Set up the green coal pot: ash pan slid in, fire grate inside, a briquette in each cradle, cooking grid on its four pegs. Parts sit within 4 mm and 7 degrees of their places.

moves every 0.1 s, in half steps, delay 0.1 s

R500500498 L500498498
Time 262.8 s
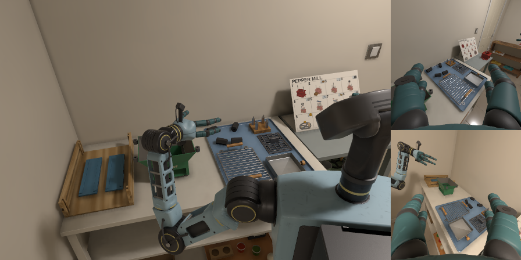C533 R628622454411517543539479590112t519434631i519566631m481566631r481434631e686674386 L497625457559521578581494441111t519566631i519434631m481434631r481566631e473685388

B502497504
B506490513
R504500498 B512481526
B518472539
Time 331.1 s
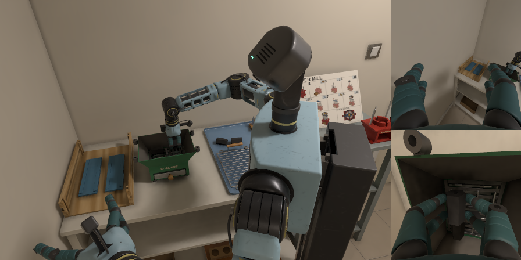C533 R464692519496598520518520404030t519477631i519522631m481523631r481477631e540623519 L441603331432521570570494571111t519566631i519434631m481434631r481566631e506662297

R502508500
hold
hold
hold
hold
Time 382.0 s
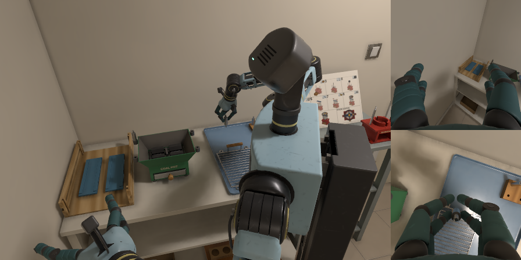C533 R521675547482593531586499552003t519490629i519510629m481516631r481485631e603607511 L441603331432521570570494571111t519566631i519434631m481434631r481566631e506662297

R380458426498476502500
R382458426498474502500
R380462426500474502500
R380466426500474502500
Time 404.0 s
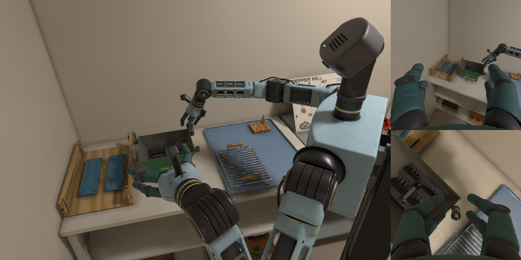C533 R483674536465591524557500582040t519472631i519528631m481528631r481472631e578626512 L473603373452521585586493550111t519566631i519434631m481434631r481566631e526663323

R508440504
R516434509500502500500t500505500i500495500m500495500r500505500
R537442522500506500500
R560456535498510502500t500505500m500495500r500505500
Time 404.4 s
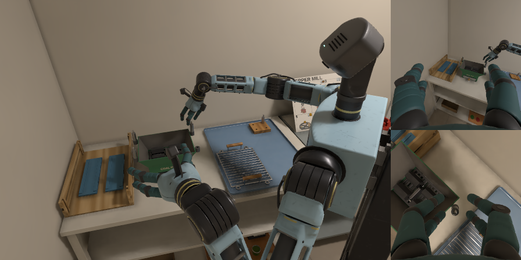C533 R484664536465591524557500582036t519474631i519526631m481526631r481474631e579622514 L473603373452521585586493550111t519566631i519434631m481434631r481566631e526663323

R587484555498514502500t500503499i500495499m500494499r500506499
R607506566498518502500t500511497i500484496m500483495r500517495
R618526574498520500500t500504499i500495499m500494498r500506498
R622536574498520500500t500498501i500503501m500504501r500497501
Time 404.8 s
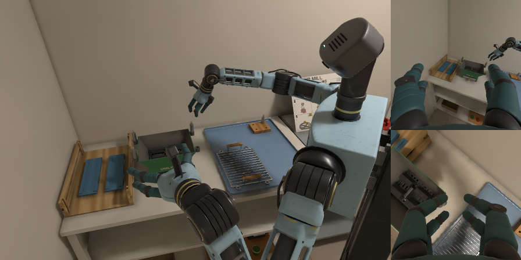C533 R497662545466590527564501577017t519483629i519516629m481515629r481485629e594623523 L473603373452521585586493550111t519566631i519434631m481434631r481566631e526663323

R624542575498520498500
R624542575500520498500r500494502
R622542574500522500500
R622544574500522500500
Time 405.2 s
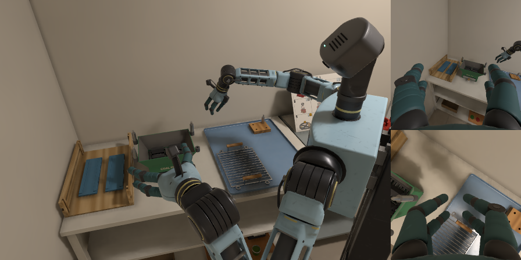C533 R517668558470590530572501569027t519479631i519521631m481521631r481479631e611626528 L473603374452521585586493550111t519566631i519434631m481434631r481566631e526663323

R622544574498522500500
R622542574498520498500
R620542574500520498500
R620542574500520498500
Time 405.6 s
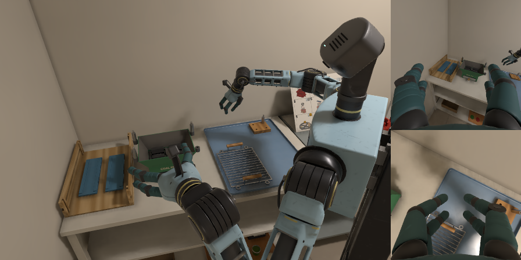C533 R537676570473591533580502560027t519478631i519522631m481522631r481479631e627627529 L473603374452521585586494550111t519566631i519434631m481434631r481566631e526663323

R620542574500522498500
R620542574500522498500
R622542574500522498500
R620542574500522500500
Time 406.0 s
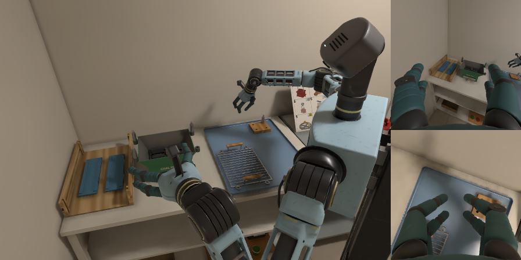C533 R557683583478591536587501550027t519478631i519522631m481522631r481479631e638626528 L473603374452521585586494550111t519566631i519434631m481434631r481566631e526663323

R620542572502520498500
R619542570502520498500
R607544564502518498500
R589544555502516498500
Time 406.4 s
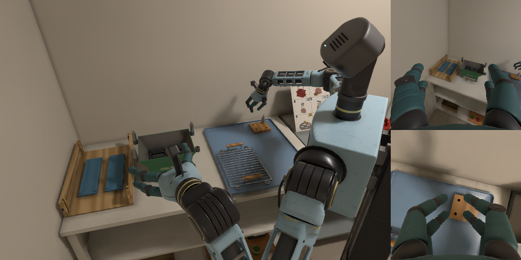C533 R577690595483591538592501539027t519478631i519522631m481522631r481479631e644625526 L473603374452521585586494550111t519566631i519434631m481434631r481566631e526663323

R562540537502512500500
R537530522
R518518509
hold
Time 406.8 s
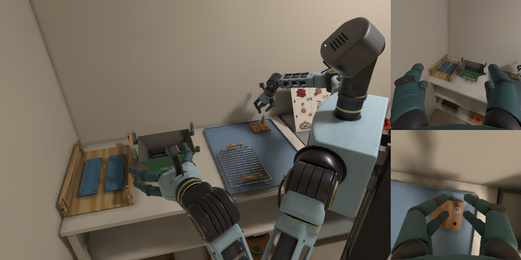C533 R586697601486591540594501533027t519478631i519522631m481522631r481479631e645626526 L473603374452521585586494550111t519566631i519434631m481434631r481566631e526663323

R502502498
hold
hold
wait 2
R498498496
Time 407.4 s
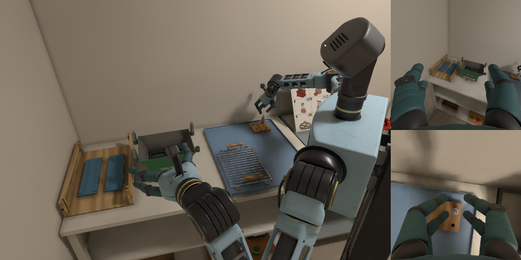C533 R587698602486591540594500533027t519478631i519522631m481522631r481479631e645626526 L473603374452521585586494550111t519566631i519434631m481434631r481566631e526663323

hold
R498498496
hold
hold
hold
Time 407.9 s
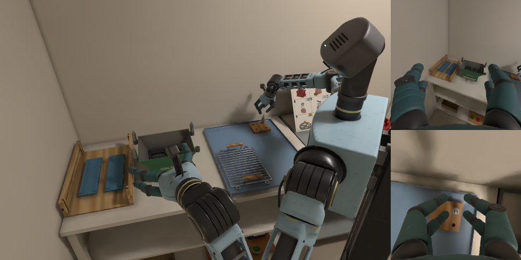C533 R586698601486591540594500533027t519478631i519522631m481522631r481479631e645626526 L473603374452521585586494550111t519566631i519434631m481434631r481566631e526663323

R500504498
R500512498
R502526498
R502538498
R502546498
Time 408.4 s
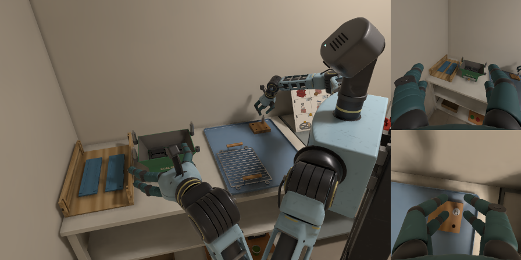C533 R586701601486591540594500533027t519478631i519522631m481522631r481479631e644627526 L473603374452521585586494550111t519566631i519434631m481434631r481566631e526663323

R500548498
R502540498
R500528498
R502514500
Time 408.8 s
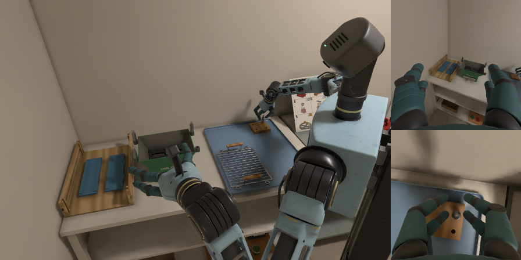C533 R586708601486591540594500533027t519478631i519522631m481522631r481479631e642630526 L473603374452521585586494550111t519566631i519434631m481434631r481566631e526663323

hold
R502502498
hold
Rt500505500i500495500m500495500r500505500
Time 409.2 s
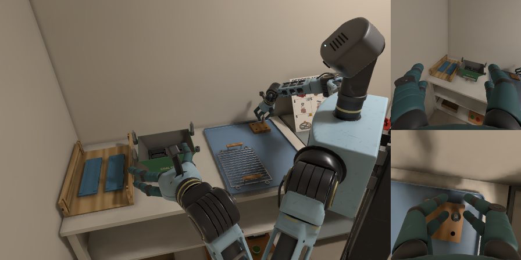C533 R586709601486591540594500533027t519478631i519522631m481522631r481479631e641631526 L473603374452521585586494550111t519566631i519434631m481434631r481566631e526663323

Ri500490500
Rt500505500i500496500m500495500r500505500
Rt500505500i500495500m500495500r500505500
R500498498t500505500i500497500m500495500r500505500
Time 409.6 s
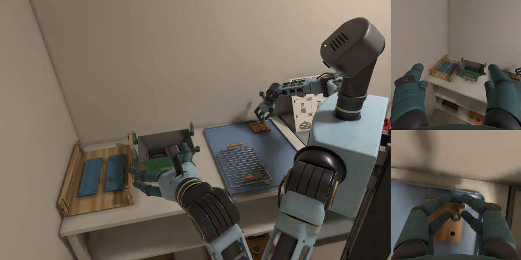C533 R586709601486591540594500533015t519484631i519516631m481516631r481484631e641631526 L473603374452521585586494550111t519566631i519434631m481434631r481566631e526663323

Rt500501500i500498500m500498500r500502500
Rt500502499i500495498m500494498r500506498
Rm500494497r500506497
Rt500504499i500494498m500492497r500508497
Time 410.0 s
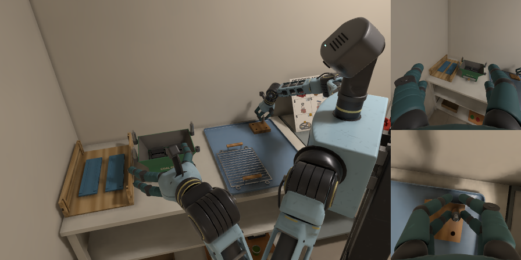C533 R586709601486591540594500533007t519488630i519511630m481515631r481485631e641631526 L473603374452521585586494550111t519566631i519434631m481434631r481566631e526663323

hold
hold
hold
R502496498
R502492498
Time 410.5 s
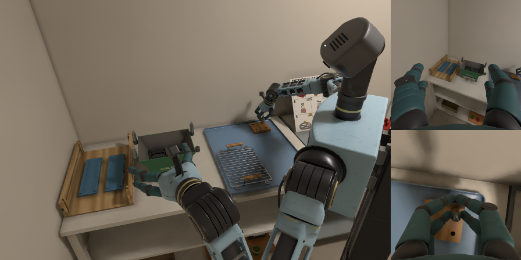C533 R586709601486591540594500533000t519491630i519507629m481515631r481485631e641631526 L473603374452521585586494550111t519566631i519434631m481434631r481566631e526663323

R502484498
R500472498
R498458496
R493450490500498500500
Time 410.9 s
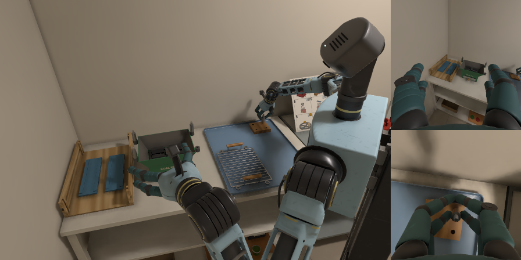C533 R586706601486591540594500533000t519491630i519507629m481515631r481485631e642629526 L473603374452521585586494550111t519566631i519434631m481434631r481566631e526663323

R481446477498494498500
R458448454498488498500
R437452431498484498500
R420456412498478498500
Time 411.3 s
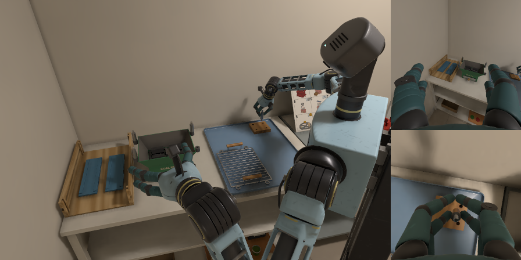C533 R581698595485591539592500538000t519491630i519507629m481515631r481485631e645626526 L473603374452521585586494550111t519566631i519434631m481434631r481566631e526663323

R409460401496476498500
R405462397496474498500e482492507
R403462395496474500500e474496509
R403462395496474500500
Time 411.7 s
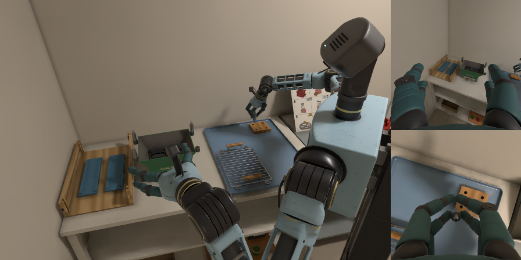C533 R565691579481592535586499551000t519491630i519507629m481515631r481485631e643625527 L473603374452521585586494550111t519566631i519434631m481434631r481566631e526663323

R403460393496474500500
R403460395498472500500
R403460395498472500500
R403462395498472500500
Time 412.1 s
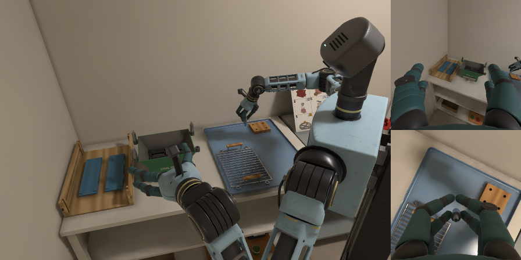C533 R549685562476592530578499563000t519491630i519507629m481515631r481485631e636627528 L473603374452521585586494550111t519566631i519434631m481434631r481566631e526663323

R403462395498474500500
R403462395498474502500
R403460395500474502500
R403460395500472502500
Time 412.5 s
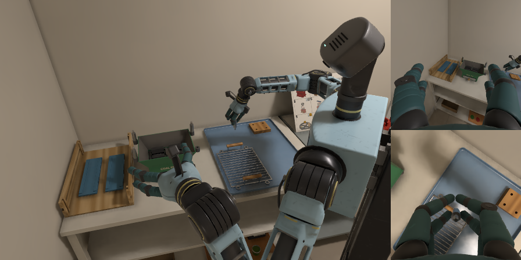C533 R532679545472592526567500574000t519491630i519507629m481515631r481485631e624629529 L473603374452521585586494550111t519566631i519434631m481434631r481566631e526663323

R405460395500472502500
R405460395500474502500e406496489
R405460395500474502500
R405460395500474504500
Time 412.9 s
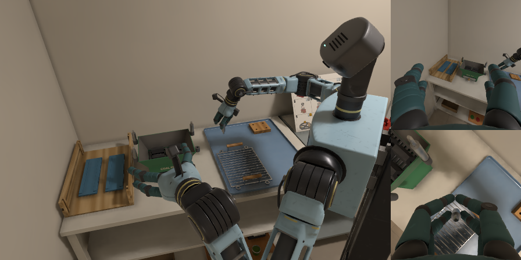C533 R516673527467592521555500583000t519491630i519507629m481515631r481485631e609629527 L473603374452521585586493550111t519566631i519434631m481434631r481566631e526663323

R405462395502474504500
R405464397502474504500
R409468399502474504500
R420484412502476504500
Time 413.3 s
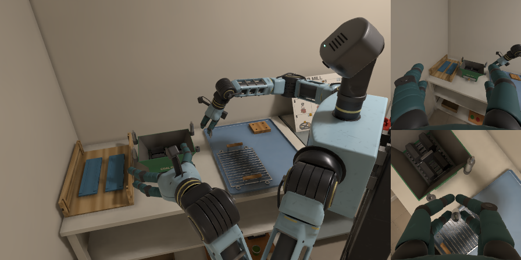C533 R499667510463591517542500591000t519491630i519507629m481515631r481485631e593627522 L473603373452521585586493550111t519566631i519434631m481434631r481566631e526663323

R438500429502482504500
R460512454502488504500
R479516475
R495512490500496502500
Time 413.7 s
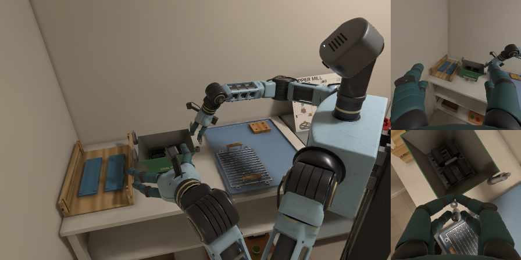C533 R490668501461591515534500594000t519491630i519507629m481515631r481485631e584628517 L473603373452521585586493550111t519566631i519434631m481434631r481566631e526663323

hold
hold
R502500500
hold
hold
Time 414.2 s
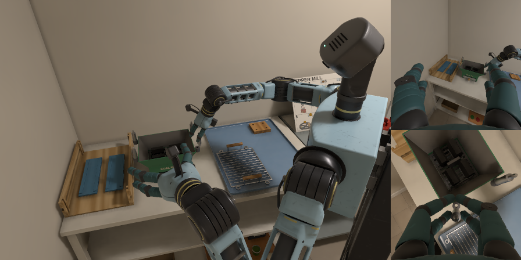C533 R490669500460591514534500594000t519491630i519507629m481515631r481485631e584628517 L473603373452521585586493550111t519566631i519434631m481434631r481566631e526663323

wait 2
R502500502
R498500502
R494502504
R492504504
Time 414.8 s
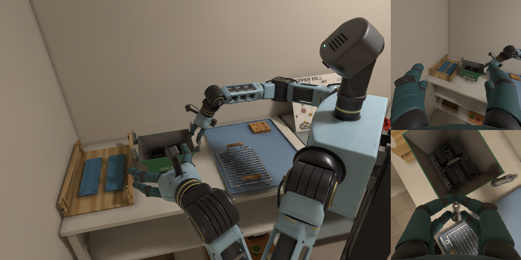C533 R489669501460591514534500594000t519491630i519507629m481515631r481485631e584628516 L473603373452521585586493550111t519566631i519434631m481434631r481566631e526663323

R492508506
R494514504
R498518504
R500520502
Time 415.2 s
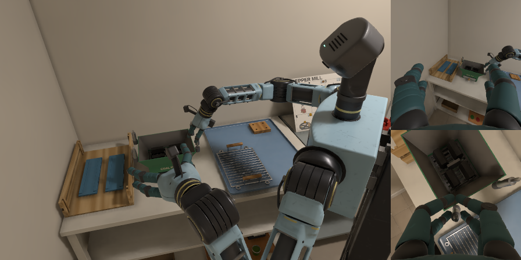C533 R488671501460591514534500594000t519491630i519507629m481515631r481485631e583629515 L473603373452521585586493550111t519566631i519434631m481434631r481566631e526663323

R502520500
R502516500500500500500
R504510500
hold
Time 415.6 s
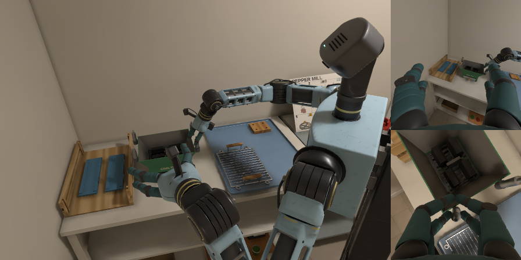C533 R487675501460591514534500594000t519491630i519507629m481515631r481485631e583630515 L473603373452521585586493550111t519566631i519434631m481434631r481566631e526663323

hold
hold
hold
hold
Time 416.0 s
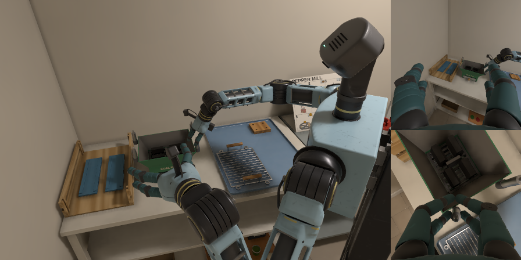C533 R487675501461591514533500594000t519491630i519507629m481515631r481485631e583630515 L473603373452521585586493550111t519566631i519434631m481434631r481566631e526663323

hold
R506498502
hold
hold
hold
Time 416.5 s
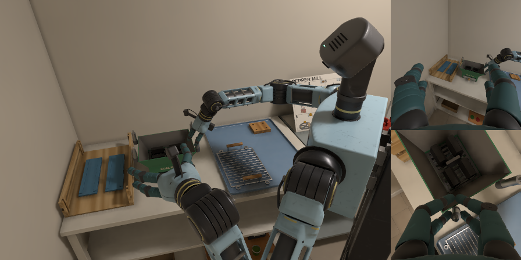C533 R488675501461591514534500594000t519491630i519507629m481515631r481485631e583630515 L473603373452521585586493550111t519566631i519434631m481434631r481566631e526663323

hold
Rt500498500i500502500m500494498r500506498
Rt500491501i500509502m500502499r500498499
Rt500484501i500518502m500510500r500490500
Rt500484501i500519502m500512500r500487500
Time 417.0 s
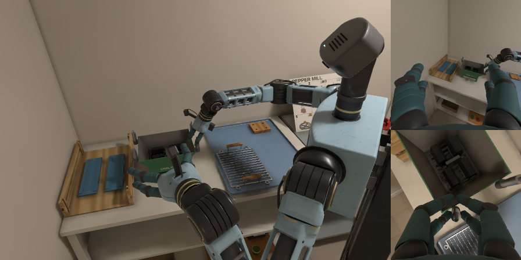C533 R488675501461591514534500594010t519485630i519512630m481517631r481484631e583630515 L473603373452521585586493550111t519566631i519434631m481434631r481566631e526663323

Rm500511500
Rm500506500
hold
hold
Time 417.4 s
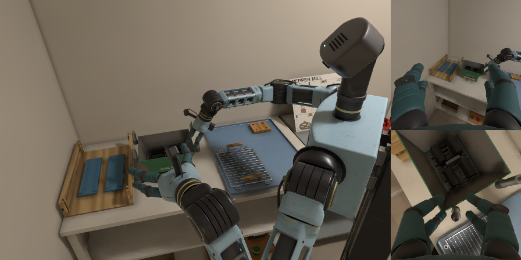C533 R488675501461591514534500594040t519472631i519528631m481528631r481472631e583630515 L473603373452521585586493550111t519566631i519434631m481434631r481566631e526663323

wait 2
R502494500 L503504510498500498500
R502486500 L501512524498500494500t500494500i500506500m500506500r500494500
R502470500 L497524552497498488500t500488500i500512500m500512500r500488500
R504456502 L496538576493496480500t500488500i500512500m500512500r500488500
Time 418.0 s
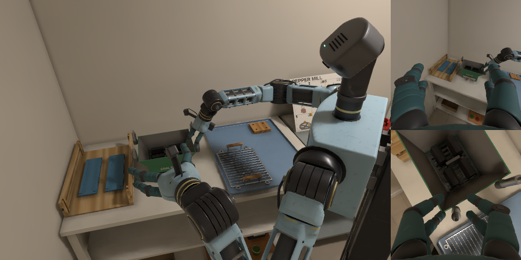C533 R488674501461591514534500594040t519472631i519528631m481528631r481472631e583630515 L472604376452523585586492550109t519562631i519437631m481437631r481563631e526663323

R508442504500498500500 L495552600491494474500t500489500i500511500m500511500r500489500
R514438509500496498500t500505500i500495500m500495500r500505500 L498562614490494469500t500489500i500511500m500511500r500489500
R531444522502492494500 L502568624488492465500t500489500i500511500m500511500r500489500
R548460537504488492500t500501500i500499500m500499500r500501500 L505572626488490465500t500489500i500511500m500511500r500489500
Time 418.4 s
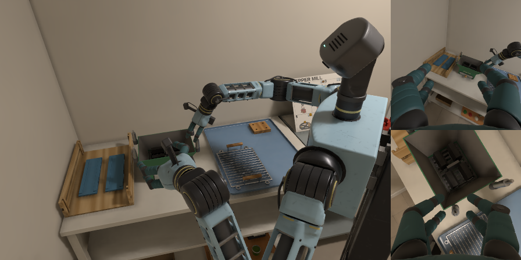C533 R489665502461591514532499595035t519474631i519526631m481526631r481474631e584625517 L471613392454534582582482554079t519547631i519451631m481451631r481549631e525659320

R571492554507482488500t500507498i500488497m500488497r500512497 L511574627488490463500t500489500i500511500m500511500r500489500
R585524564507478484500t500501500i500499500m500499500r500501500 L520576625488488463500t500489500i500511500m500511500r500489500
R589550567507478482500t500507498i500490497m500490497r500511497 L524572617488488465500t500488500i500511500m500511500r500489500
R585562562505478482500t500498501i500504501m500504501r500497501 L527570606490488467500t500488500i500512500m500512500r500488500e434384495
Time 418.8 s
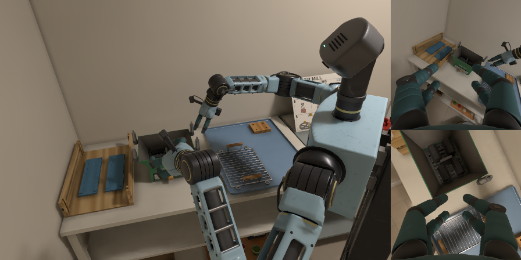C533 R500664511465593514522494597025t519479630i519520630m481520630r481480630e594625523 L472625413458549576574470560053t519533631i519464631m481464631r481536631e516645316

R583572560503478480500 L527572596490486469500t500494500i500511500m500511500r500489500e430428530
R583576562501478478500m500505502 L531576594490484467500t500496500i500506500m500506500r500494500e428498576
R587584565499476476500r500497501 L541578598488484465500t500497499i500503499m500503499r500497499e428542616
R591586569497476474500 L551580607488484465500t500491498i500512497m500512497r500488497e437560637
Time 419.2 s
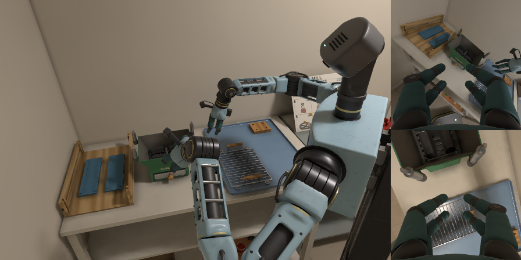C533 R513676521474596512509490599029t519477631i519522631m481523631r481478631e604628526 L476638429462561570562460568033t519524631i519474632m481474632r481526632e505640325

R592590571493474474500 L563580607486482465500t500499500i500502500m500502500r500498500
R594590571491474472500 L571580604486482467500
R589586567491476472500 L579580596488480467500
R579580556491478474500 L584582588488480469500t500502500
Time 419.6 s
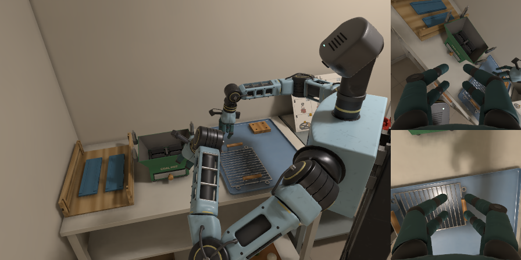C533 R528691533488599505493494600030t519477631i519523631m481523631r481477631e612631527 L486652446469573561546455577027t519522631i519478631m481478631r481522631e499650348

R560568543493482480500 L588582581490478469500
R541552528495488486500 L594582575490478469500
R525534515 L599580569490478469500
L605580563489478471500
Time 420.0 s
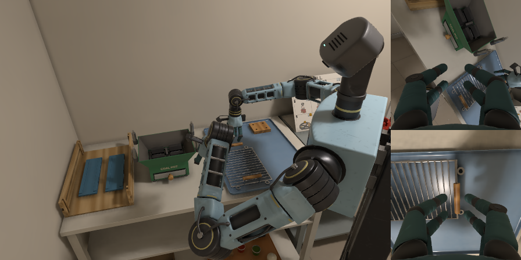C533 R538702540499600500483500598030t519477631i519523631m481523631r481477631e613633527 L500666460476582552527454584030t519523631i519477631m481477631r481523631e501657366

R506504500500498498500 L609578558489478471500
L613578552489478473500e532518578
R500498498500500500500 L616576546489478473500e524506571
L616574540491478476500e523500567
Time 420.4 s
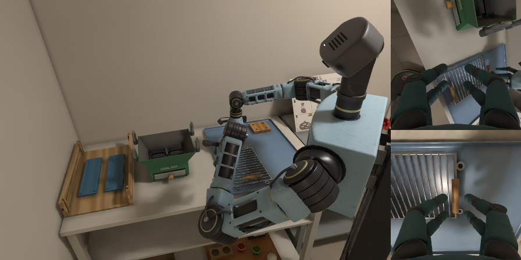C533 R539704541500600500482500598030t519477631i519523631m481523631r481477631e613634527 L519680470483588544509457590030t519523631i519477631m481477631r481523631e507661380

L618572536491478476500e529502564
L619572530491480478500e535506560
L611572524491482480500e543512552
L593570517493486484500e544518538
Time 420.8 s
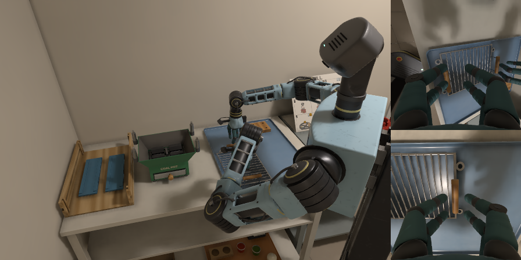C533 R539704541500600500482500598030t519477631i519523631m481523631r481477631e613634527 L538693476490592537492462592030t519523631i519477631m481477631r481523631e513662390

L569560512495488488500e531510528
L542548504e513502517
L522530501e502496508
L508516498e498496502
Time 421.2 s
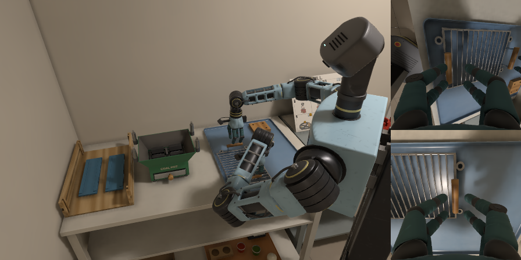C533 R539704541500600500482500598030t519477631i519523631m481523631r481477631e613634527 L549702479493594533484466593030t519523631i519477631m481477631r481523631e517663394

hold
hold
hold
hold
hold
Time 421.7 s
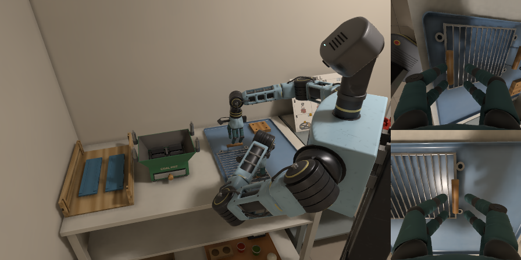C533 R539704541500600500482500598030t519477631i519523631m481523631r481477631e613633527 L550704479494594534483466593030t519523631i519477631m481477631r481523631e517663394

R498498496 L500498496
R498498494 L500498494
hold
hold
hold
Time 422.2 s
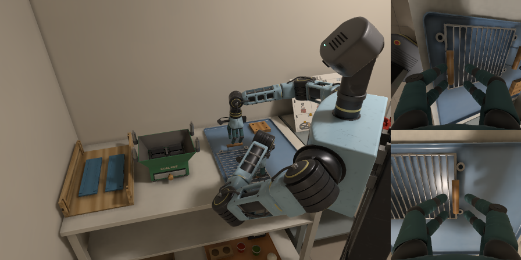C533 R539704540500600500482500598030t519477631i519523631m481523631r481477631e613634527 L550704478494594534483466593030t519523631i519477631m481477631r481523631e516663394

R500502498 L500502498
R500508498 L500508498
R500518496 L500520496
R500528496 L500530496
R500534496 L500536496
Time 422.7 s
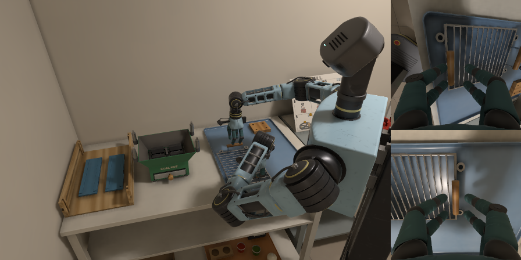C533 R539706540500600500482500598030t519477631i519523631m481523631r481477631e612635527 L550706478494594534483466593030t519523631i519477631m481477631r481523631e517664393

R500536496 L500536496
R500528496 L498530496
R500520496 L498520496
L500512496
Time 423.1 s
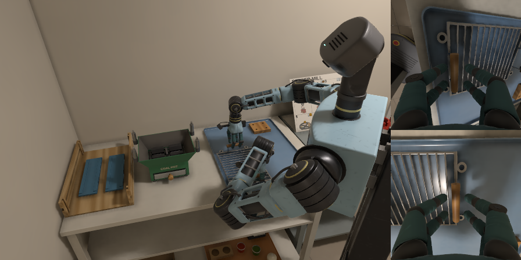C533 R539711540500600500482500598030t519477631i519523631m481523631r481477631e611637526 L549712478494594533483466593030t519523631i519477631m481477631r481523631e517665392

R500504496
hold
hold
Rt500505500i500496500m500495500r500505500 Lt500495500i500506500m500506500r500494500
